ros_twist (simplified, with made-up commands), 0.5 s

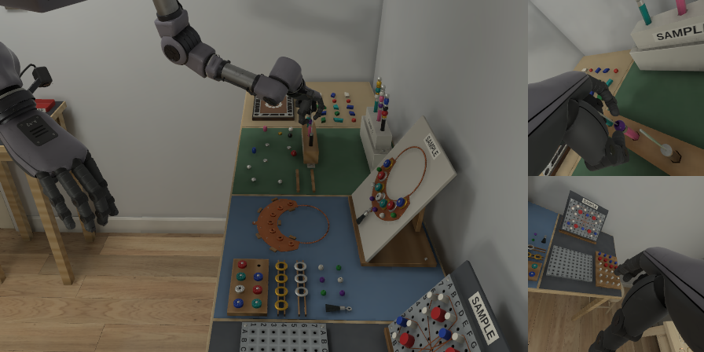R 430 -399 373, 0 0 -100, 100 0 0, 96, tips 15 -12 123, 26 105 124, 5 106 125, -16 106 122, -40 102 103. L 398 489 94, 1 3 -100, -17 -99 -3, 11, tips 16 -28 109, 22 -64 110, 5 -44 74, -11 -40 66, -27 -37 59. Base. Camera 942 -742 777, -42 72 -55, 87 49 -1

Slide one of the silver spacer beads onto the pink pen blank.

right_twist: {linear: {x: 0.000, y: 0.000, z: 0.000}, angular: {x: 0.00, y: 0.00, z: 0.00}}
right_gripper: {position: 0.096}
right_thumb: {thumb_x: 0.000, thumb_y: 0.000, thumb_z: 0.000}
right_index: {index_x: 0.000, index_y: 0.000, index_z: 0.000}
right_middle: {middle_x: 0.000, middle_y: 0.000, middle_z: 0.000}
right_ring: {ring_x: 0.000, ring_y: 0.000, ring_z: 0.000}
right_little: {little_x: 0.000, little_y: 0.000, little_z: 0.000}
left_twist: {linear: {x: -0.068, y: -0.046, z: -0.008}, angular: {x: 0.00, y: 0.00, z: 0.24}}
left_gripper: {position: 0.011}
left_thumb: {thumb_x: 0.000, thumb_y: 0.000, thumb_z: 0.000}
left_index: {index_x: 0.000, index_y: 0.000, index_z: 0.000}
left_middle: {middle_x: 0.000, middle_y: 0.000, middle_z: 0.000}
left_ring: {ring_x: 0.000, ring_y: 0.000, ring_z: 0.000}
left_little: {little_x: 0.000, little_y: 0.000, little_z: 0.000}
cmd_vel: {linear: {x: 0.000, y: 0.000}, angular: {z: 0.000}}
